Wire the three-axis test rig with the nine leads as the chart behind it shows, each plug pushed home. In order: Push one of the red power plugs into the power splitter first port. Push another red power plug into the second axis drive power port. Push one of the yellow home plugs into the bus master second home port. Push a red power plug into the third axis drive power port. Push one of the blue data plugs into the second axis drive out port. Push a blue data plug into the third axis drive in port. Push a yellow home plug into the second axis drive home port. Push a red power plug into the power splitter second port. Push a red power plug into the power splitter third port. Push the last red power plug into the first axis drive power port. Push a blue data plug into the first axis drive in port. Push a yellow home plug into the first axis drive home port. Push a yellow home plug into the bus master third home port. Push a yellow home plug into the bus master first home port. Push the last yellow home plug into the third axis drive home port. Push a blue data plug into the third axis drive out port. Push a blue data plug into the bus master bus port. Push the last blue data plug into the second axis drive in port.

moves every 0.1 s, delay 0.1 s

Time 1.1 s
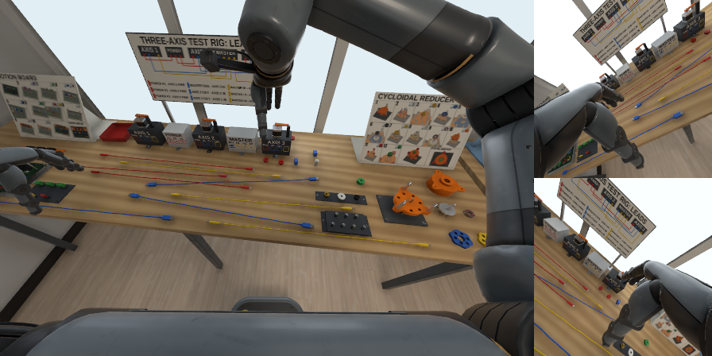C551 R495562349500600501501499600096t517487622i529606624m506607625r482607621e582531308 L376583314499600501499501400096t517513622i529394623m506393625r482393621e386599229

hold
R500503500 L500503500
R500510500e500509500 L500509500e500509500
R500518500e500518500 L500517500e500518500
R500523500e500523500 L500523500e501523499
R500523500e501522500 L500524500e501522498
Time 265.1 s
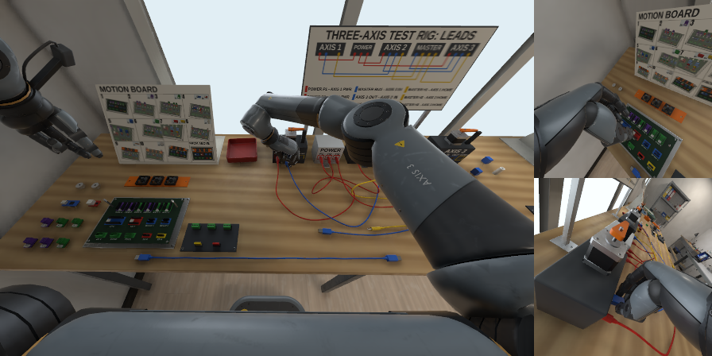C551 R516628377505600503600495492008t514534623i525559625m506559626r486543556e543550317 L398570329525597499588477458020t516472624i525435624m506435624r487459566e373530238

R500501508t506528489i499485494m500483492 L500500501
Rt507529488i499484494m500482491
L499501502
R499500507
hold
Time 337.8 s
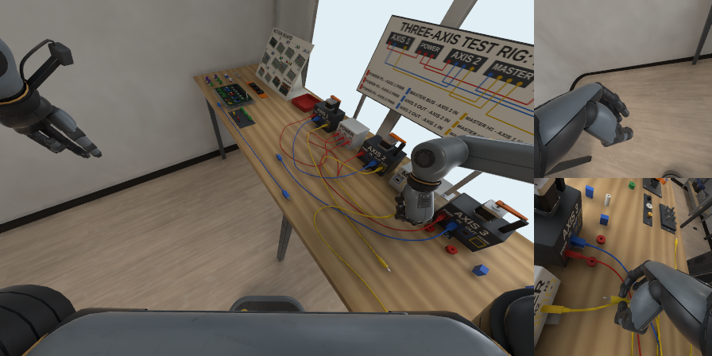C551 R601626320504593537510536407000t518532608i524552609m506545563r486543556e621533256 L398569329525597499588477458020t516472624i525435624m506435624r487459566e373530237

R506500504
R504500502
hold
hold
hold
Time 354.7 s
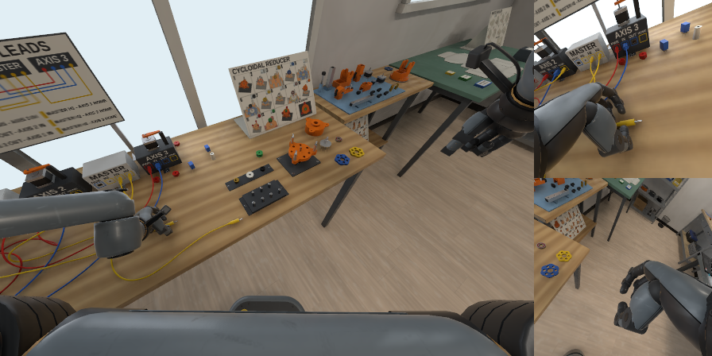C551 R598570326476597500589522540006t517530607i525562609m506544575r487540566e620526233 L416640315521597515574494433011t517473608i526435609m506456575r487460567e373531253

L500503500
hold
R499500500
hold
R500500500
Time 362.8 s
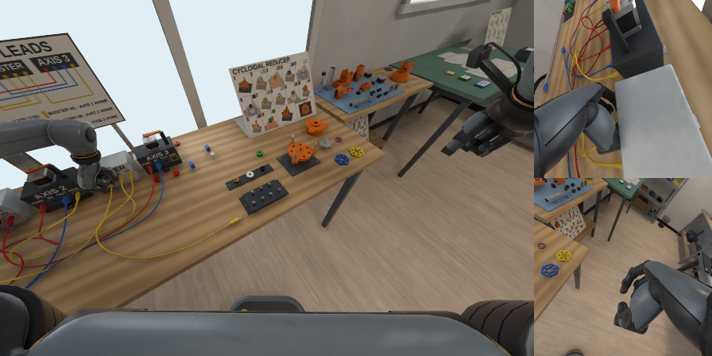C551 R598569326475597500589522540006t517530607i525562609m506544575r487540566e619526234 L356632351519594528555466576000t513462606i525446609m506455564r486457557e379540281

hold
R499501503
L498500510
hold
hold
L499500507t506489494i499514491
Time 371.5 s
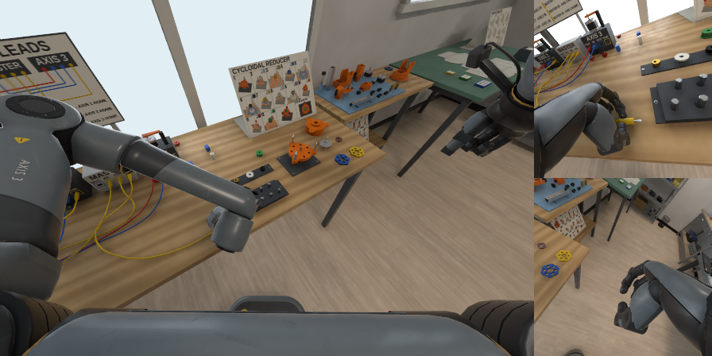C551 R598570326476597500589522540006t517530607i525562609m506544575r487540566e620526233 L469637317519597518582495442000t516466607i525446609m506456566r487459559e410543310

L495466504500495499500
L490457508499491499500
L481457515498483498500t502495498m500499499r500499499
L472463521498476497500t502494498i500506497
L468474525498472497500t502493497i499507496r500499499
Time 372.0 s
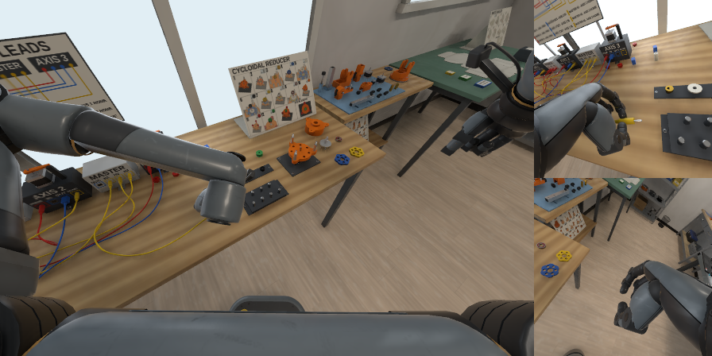C551 R598570326475597500589522540006t517530607i525562609m506544575r487540566e619526233 L461617323517596520593491464000t517466607i525446609m506455564r487458557e398531301

L468484525498471497500t502491497i499508496r500499500
L469493524498471497500t502490496i499509495
L469496524499471497500i499509494
L469497523499471497500t503490495
L469497523498471497500
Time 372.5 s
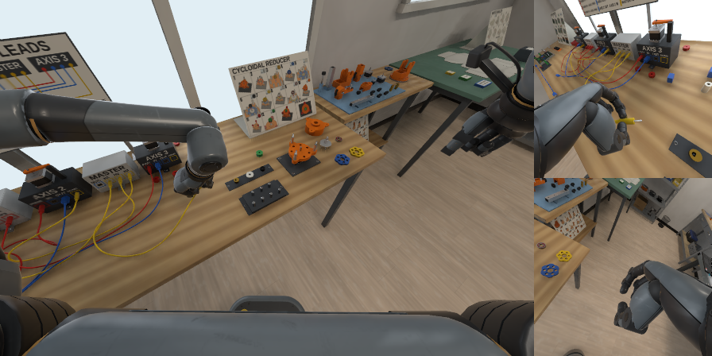C551 R598570326476597500589522540006t517530607i525562609m506544575r487540566e619526233 L444612336511596525597484517000t516466607i525446609m506455564r486457557e391531294

L468499524498471497500
L468504525499472497500e498504499
L467515526499472497500
L468524528499473497500
L472528525499477497500
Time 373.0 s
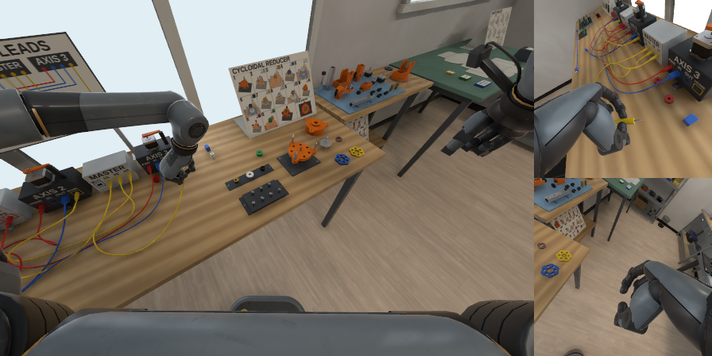C551 R598569326476597500589522540006t517530607i525562609m506544575r487540566e619526233 L426617350503597525574481565000t516466607i525446609m506455564r486457557e391536295

L477526520500483498500
L485519513500489499500
L492511507500494499500
L497505503
Lt503493497i500507496m500500499
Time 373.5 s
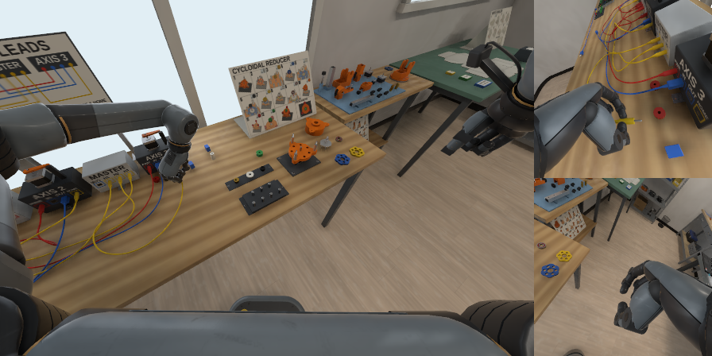C551 R598569326476597500589522540006t517530607i525562609m506544575r487540566e620526233 L419626357501597525559480578000t516466607i525446609m506455564r486457557e393542298

L500500500501500500500t502496499i499504498
hold
Lt502496498
hold
hold
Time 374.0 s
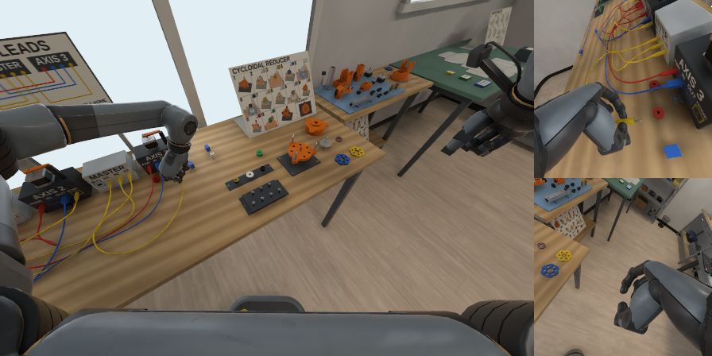C551 R598569326476597500589522540006t517530607i525562609m506544575r487540566e620526233 L419626357501597525559479578000t517466608i525446609m506455563r486457557e392542297

hold
L494503509501496501500
L487507519502493502500
L483510526
L482511528t502494498i500505497
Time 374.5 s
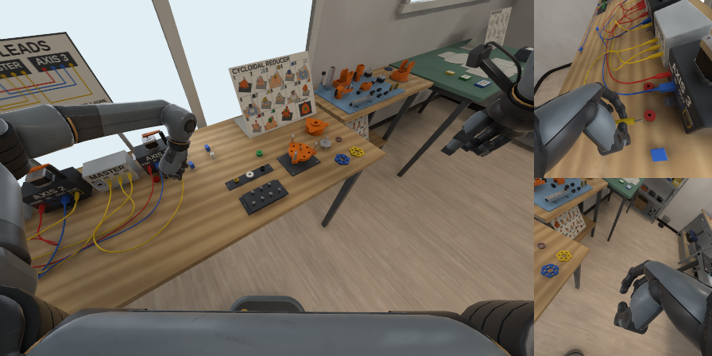C551 R598569326476597500589522540006t517530607i525562609m506544575r487540566e620526233 L414629364498596527555479581000t517466607i525446609m506455563r486457557e395545301

L484508526t502493497i499506496
L487505521t502492496i499507495
L491503515t502491496i499508495
L493501511t502492497i499507496
L495500508t502495498i500504498
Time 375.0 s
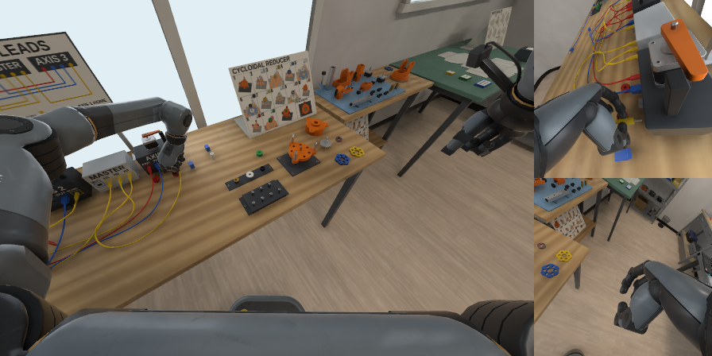C551 R598569326476597500589522540006t517530607i525562609m506544575r487540566e620526233 L408632374498596527555479581000t517466607i525446609m506455563r486457557e401549305

L497500505
L498500503
L498499503
hold
hold
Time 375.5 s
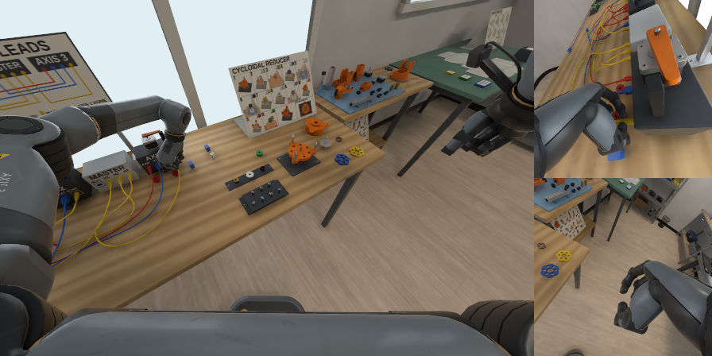C551 R598569326476597500589522540006t517530607i525562609m506544575r487540566e619526233 L406632376498596527555479581000t517466607i525446609m506455563r486457557e402550306

hold
L499500502i499505497m500500501
L499500503t503491496i500508495
L498501503t503487494i499512492
L497501504t504485493i499513491
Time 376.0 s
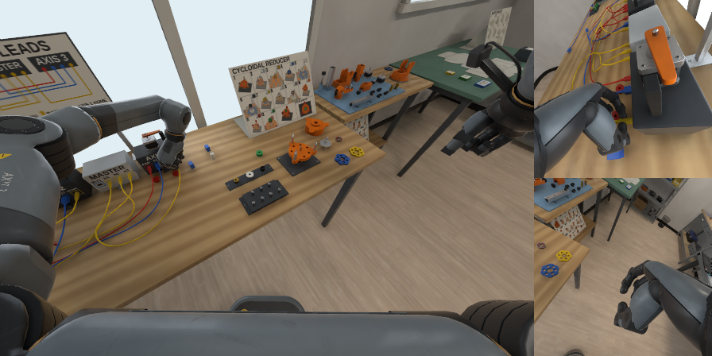C551 R598569326476597500589522540006t517530607i525562609m506544575r487540566e619526233 L406632377498596527555479581000t516465607i525446609m506455564r486457557e402550306

L497501506t504484492i499515490
L497500507t505483491i499517488
L497500507t506483490i499518487
L496500508t506483490
L495501510
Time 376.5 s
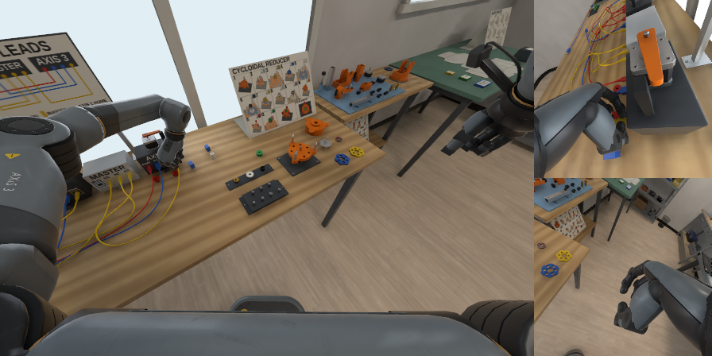C551 R598569327476597500589522540006t517530607i525562609m506544575r487540566e619526234 L405632379498596527555479581000t515463606i525446609m506455564r486457557e404551308

L494501511
L494501511
L495500510
Lt507485492
L495500509
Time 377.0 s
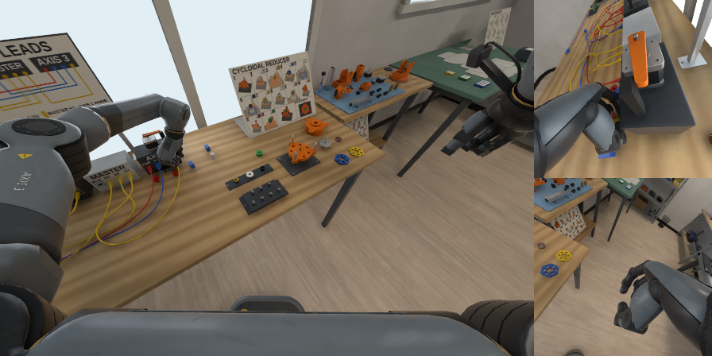C551 R598569327475597500589522540006t517530607i525562609m506544575r487540566e619526234 L404632381498596527555479581000t512462606i525446609m506455564r486457557e406553310

hold
hold
hold
L498500504t504493496i499510494
L498500502t501500500i500501500
L498500501t500501500i500499500
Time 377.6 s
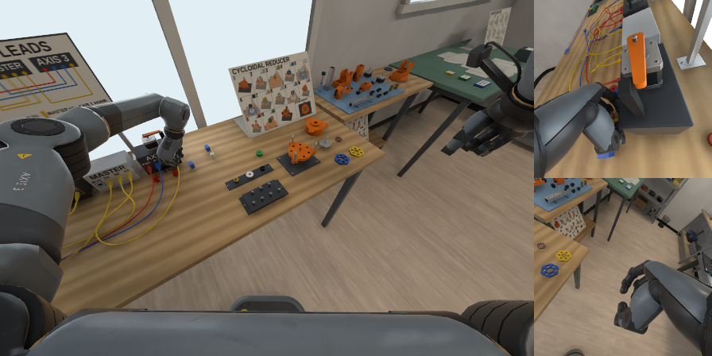C551 R598569326476597500589522540006t517530607i525562609m506544575r487540566e619526233 L404632381498596527555479581000t511462605i525445609m506455564r486457557e406552308

L499500500t500502500i500498500
Lt500502500i500498500
Lt500503500i500498500
Lt503507501i500493499m500501504r500501504
Lt505506501i501494499m500500506r500501505
Lt505503502i500496500m500500506r500501505
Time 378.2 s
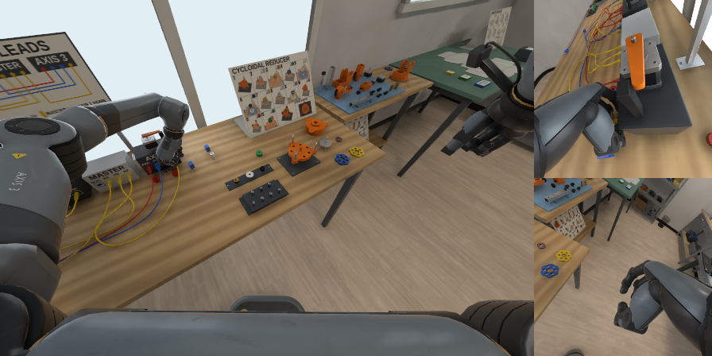C551 R598569326476597500589522540006t517530607i525562609m506544575r487540566e620526233 L404632381498596527555478581003t512468606i525440609m506456566r487458558e405552308

Lt504500501m500500506r500501505
L500494498m500501505r500501505
L500484495m500501504r500501504
L503475487500502500500
L510471476499506501500m500500501
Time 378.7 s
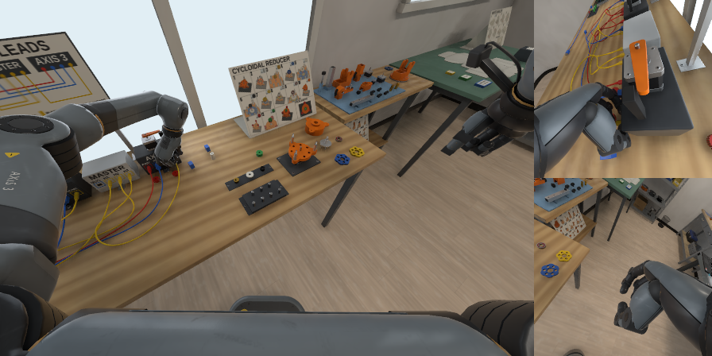C551 R598569326476597500589522540006t517530607i525562609m506544575r487540566e620526233 L404627379498596527555478581006t517469607i525438609m506456574r487459566e402547305

L516475468499509501500
L518485465498511501500
L516493471498510501500r500500501e488484487
L512497480499507501500e494490493
L507499489499503501500
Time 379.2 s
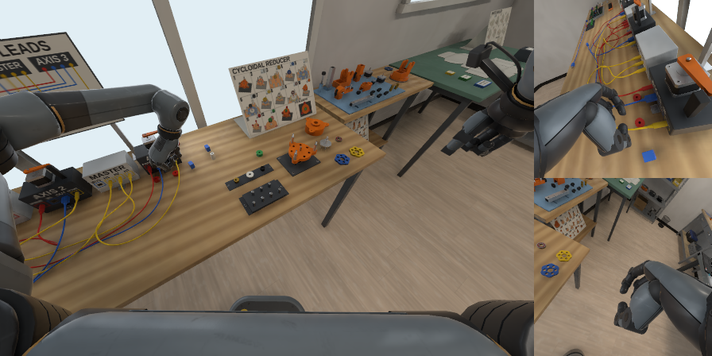C551 R598569326476597500589522540006t517530607i525562609m506544575r487540566e620526233 L412618364500596527568481571006t517469607i525438609m506456574r487459567e393538297

L502500496499501500500
hold
hold
Lt500501502i500499502m500500501
Lt500508509i501490511m500499512
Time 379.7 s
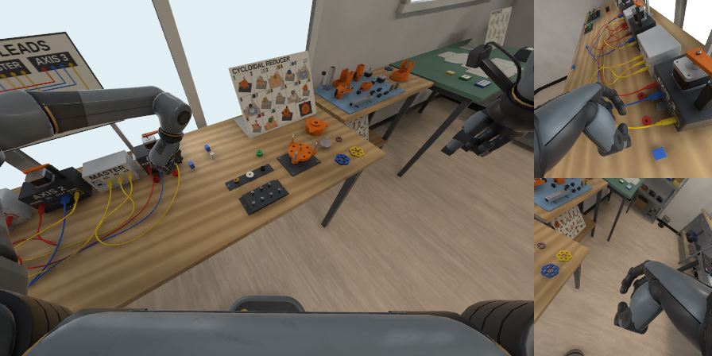C551 R598569326476597500589522540006t517530607i525562609m506544575r487540566e620526233 L413618362500597526570481569006t517469607i525437610m506456575r487459567e392538297

Lt500523515i502474516m500487533
Lt500533514i503463512m500458546
Lt501535506i503468503m500445538
Li502484499m500449518
Lt500513498i501493498
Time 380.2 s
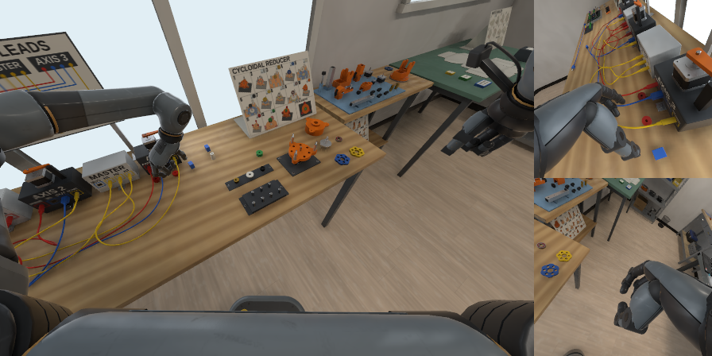C551 R598569326476597500589522540006t517530607i525562609m506544575r487540566e620526233 L413618362500597526569481569090t517508623i529397624m506406626r487459567e392538297

Lm500487499
hold
hold
L498499497500505501500t500489502i499509501m500505500
L495499494499510502500t500483502i499514501m500511500
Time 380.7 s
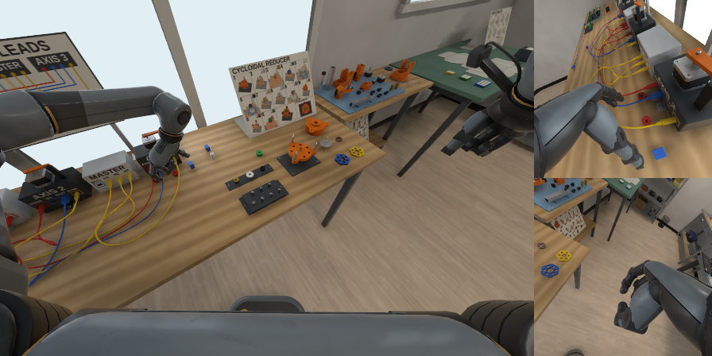C551 R598569326476597500589522540006t517530607i525562609m506544575r487540566e620526233 L413618361500597526572482567096t517512622i529396624m506394625r487459567e392537296

L492500491499516503500t500483501i499515501m500512500
L489500489499521503500t500488500i499513500m500512500
L487500487499525503500t500489500i499513500m500512500
L485500485499527504500t500487500i499512500m500512500
L485500484499528505500t500484500i499512500m500512500
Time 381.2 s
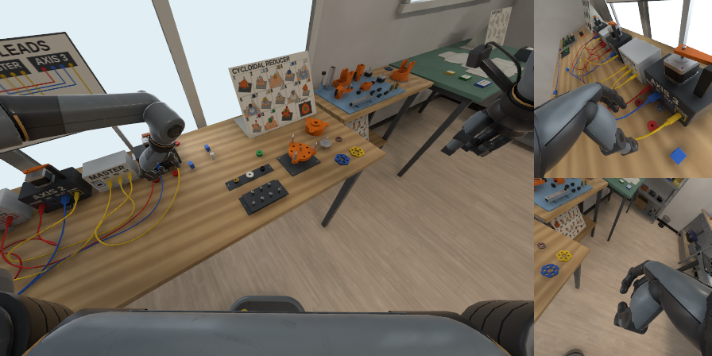C551 R598569326476597500589522540006t517530607i525562609m506544575r487540566e620526233 L407618355504597523593488534056t517489624i527419625m506413625r487459567e385533287

L486499485498529504500i499512500m500512500
L486500485498528504500t500491500i499510500m500512500
L485500485499528504500t500499500i500505500m500512500
L486500485499528504500t500498500i500503500m500505500
L486500484499528504500t500501500i500501500m500501500
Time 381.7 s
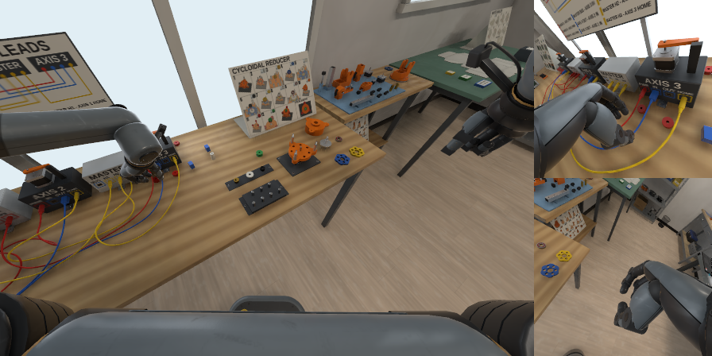C551 R598569326475597500589522540006t517530607i525562609m506544575r487540566e620526233 L399618347507598518598496482030t517477624i526431625m506430625r487459567e376530269

L486500485499528505500t501492498i500505499m500502498r500500499
L486500485499529504500t500499500i500501500m500502500r500501500
L486500485499529504500t500494499i500502499m500503499r500500499
L485500485499528504500t501488497i500505499m500507499r500500497
L486500485499528504500t500501500i500498500m500500501r500500501
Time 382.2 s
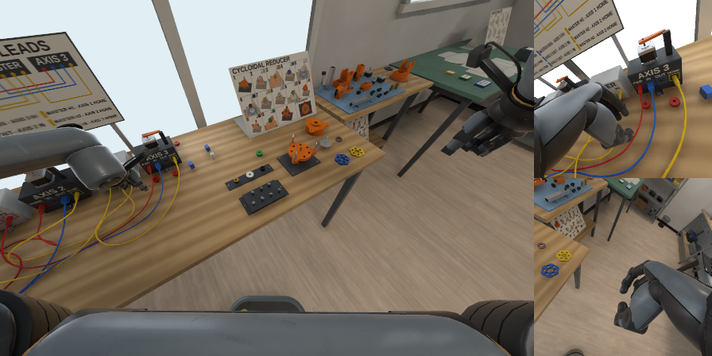C551 R598569326476597500589522540006t517530607i525562609m506544575r487540566e620526233 L392618339506599512575503434020t517470622i525435624m506433624r487460566e373529247

L486500485499528504500i500497501m500499501r500500501
L486500485498529504500t499508502
L486500485498528504500e505500470
L488500487499524503500
L491500490500519502500
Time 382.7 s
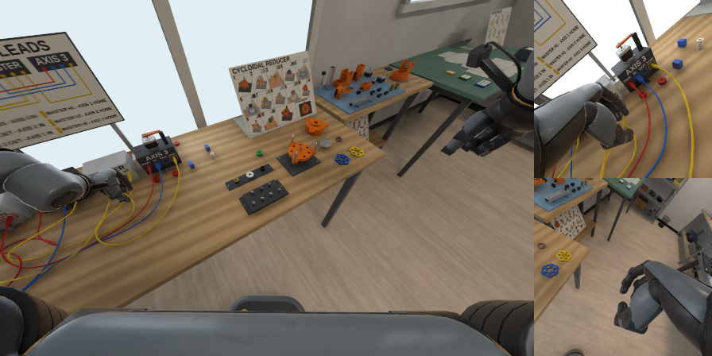C551 R598569326476597500589522540006t517530607i525562609m506544575r487540566e620526233 L385618331503600507533505406026t517475623i525432625m506432625r487460567e375528230

L493500494500512501500
L496500497500507500500
L498500499500504500500
hold
hold
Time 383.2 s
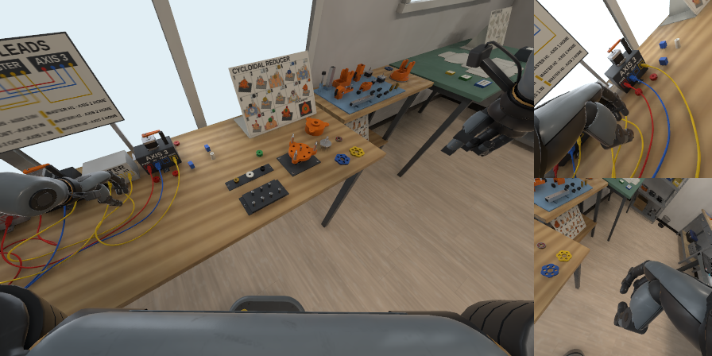C551 R598569326476597500589522540006t517530607i525562609m506544575r487540566e620526233 L383618329502600507520506402026t517475624i525432625m506432625r487460567e376527227

hold
B498500504
B492500515
B483500532
R498498498 L498499496500499500500 B475499549
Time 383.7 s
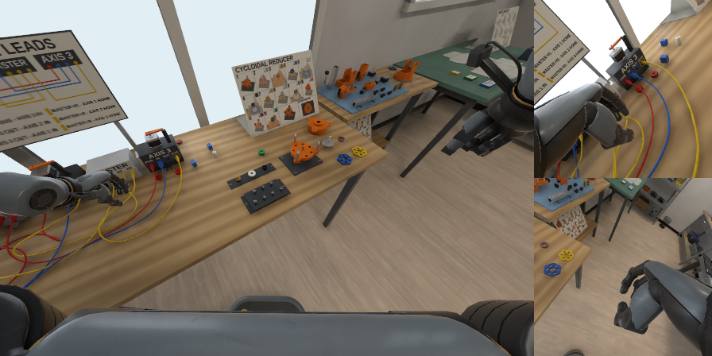C551 R598570326475597500589523540006t517530607i525562609m506544575r487540566e619526232 L383618329502600506520505402026t517475623i525432625m506432625r487460567e375527226

B469498562
L498499496 B465498569
B463498570
R501501500 B464498568
B467498564
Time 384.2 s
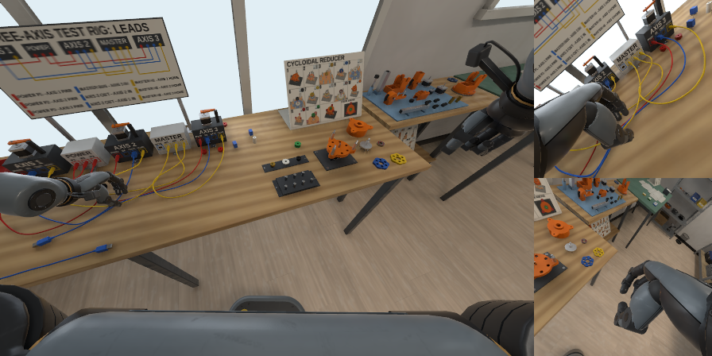C551 R597569327476597500589522540006t517530607i525562609m506544575r487540566e620526234 L383618329502600506521506402026t517475623i525432625m506432625r487460567e376527227

B472498554
B478499539
R501501502 L501501502 B486499523
R503501502 L502500503
R503501502
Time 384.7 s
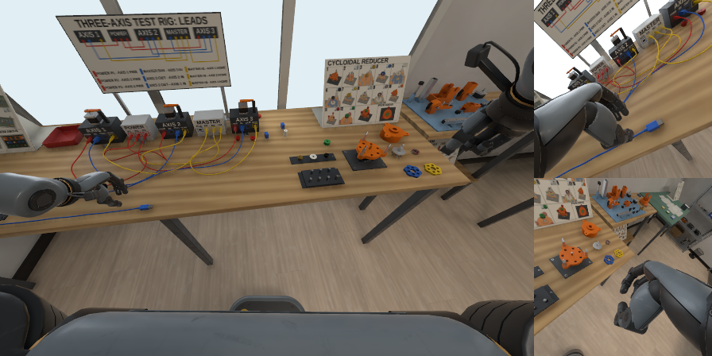C551 R598569327476597500589522540006t517530607i525562609m506544575r487540566e620526234 L383618329503600507521506402026t517475624i525432625m506432625r487460567e376527228

hold
L500501501
R499499498
hold
hold
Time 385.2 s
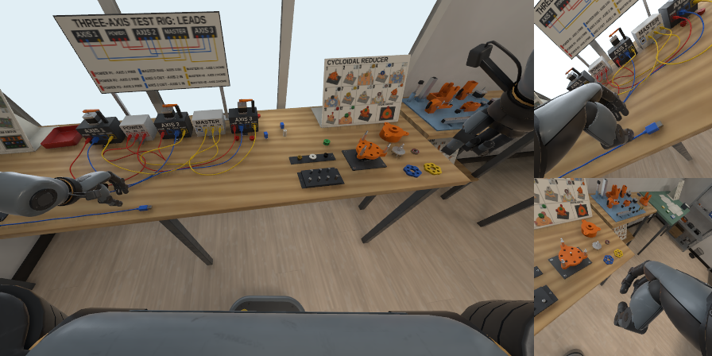C551 R598569326476597500589522540006t517530607i525562609m506544575r487540566e620526233 L383618329502600506521506402026t517475623i525432625m506432625r487460567e376527228

hold
hold
hold
L500503500
L500506500
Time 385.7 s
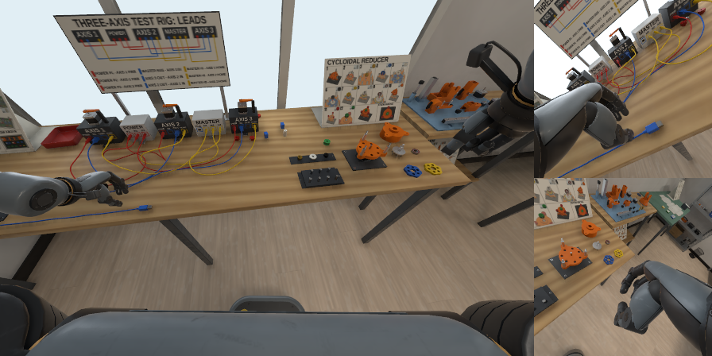C551 R598569326476597500589522540006t517530607i525562609m506544575r487540566e620526233 L383619329502600506521506402026t517475624i525432625m506432625r487460567e375527228

L500505501
L500502501
hold
hold
hold
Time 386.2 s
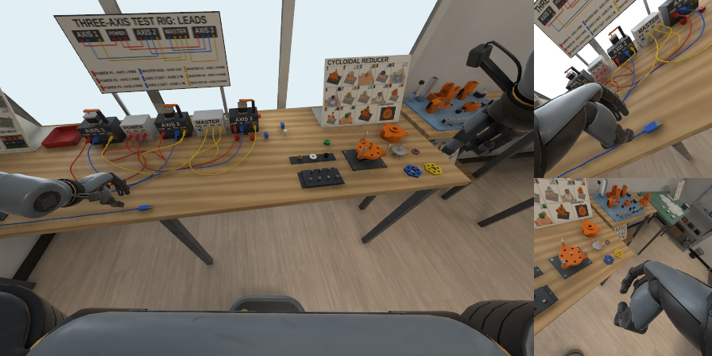C551 R598569326476597500589522540006t517530607i525562609m506544575r487540566e620526233 L383620330502600506521506402026t517475624i525432625m506432625r487460567e375527229

L504507500
L508515501
L512521502500499500500
L513524502
L511525502
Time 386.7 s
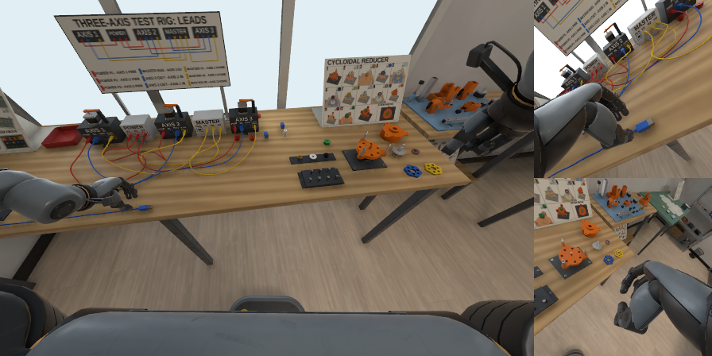C551 R598569326476597500589522540006t517530607i525562609m506544575r487540566e620526233 L387628330503600506522506403026t517475624i525432625m506432625r487460567e374528235

L508524501
L504518500
L502509500
L500503500
hold
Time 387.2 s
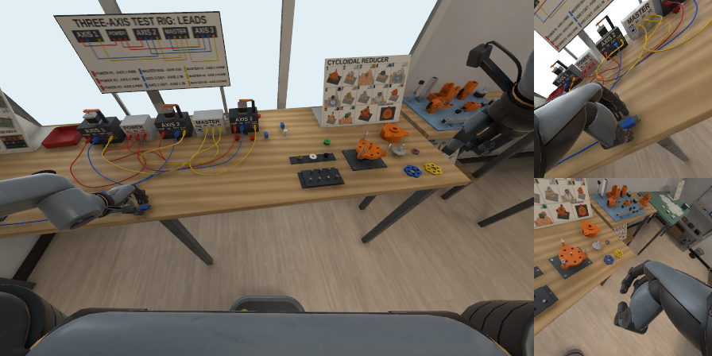C551 R598569326476597500589522540006t517530607i525562609m506544575r487540566e619526233 L389636331503600507522506403026t516475623i525432625m506432625r487460567e372530242

hold
hold
Lt500495500i500505500m500505500
L499501499
Li500505500m500505500
L498502500t500495500i500505500m500505500
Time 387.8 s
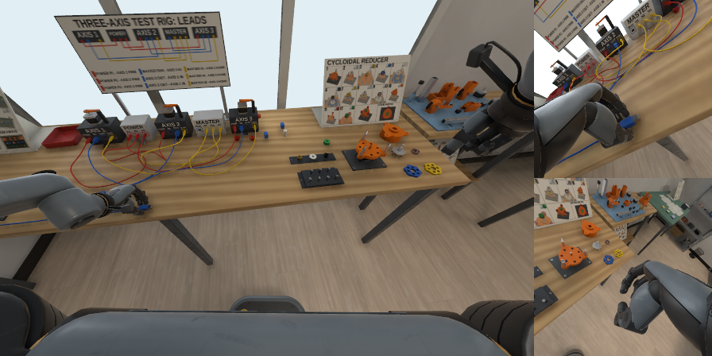C551 R598569326476597500589522540006t517530607i525562609m506544575r487540566e619526233 L389636331503600506522506403019t516472624i525437625m506437625r487460567e372530242

Lt500495500i500505500m500505500
L499503500i500505500m500505500
Lt500494500i499506500
Lt501497499i500501499m500501499
L498504501t502487496i500505498m500505497r500500499
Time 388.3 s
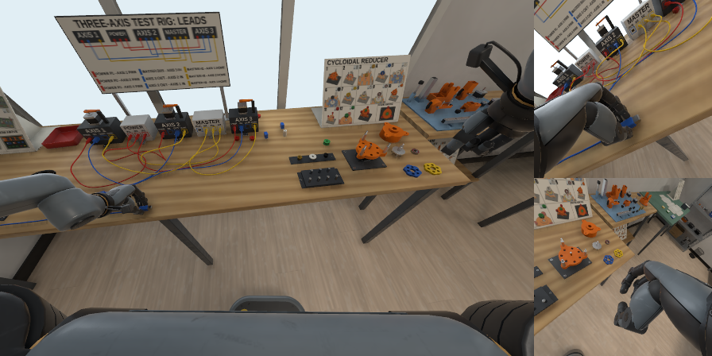C551 R598569326475597500589522540006t517530607i525562609m506544575r487540566e619526233 L389636331503600506522506403013t516471625i524442625m506441625r487460567e372530242

Lt503478492i499509496m500510495r500500497
Lt504470489i499512495m500512494
Lt503472490r500500497
L498502501t503472489i499513495m500512494r500500497
L498500501t504471488r500500497
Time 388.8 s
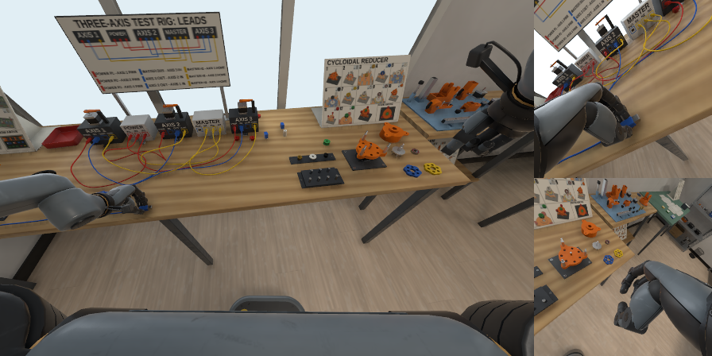C551 R598569326475597500589522540006t517530607i525562609m506544575r487540566e619526234 L389636331503600506522505403010t516469624i524443624m506442624r487460563e372530242

L499496501r500500497
L502489501
L507482501i499514494m500513494r500500497
L514475503
L521472506500499500500
